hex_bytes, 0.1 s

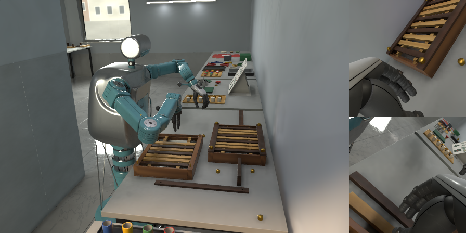R -15 611 1577, 0 100 0, 21 1 98, 25, tips 15 27 124, 24 66 125, 7 66 125. L 139 548 1765, 0 100 0, -85 0 53, 25, tips 15 -26 124, 23 -67 125, 6 -67 125. Base. Camera 686, -1 33 95, 100 4 0

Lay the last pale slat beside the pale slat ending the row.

8018087FB800800800BEB800800800800800800800800800800800800800800800BB7800800800800800800800800800800800800
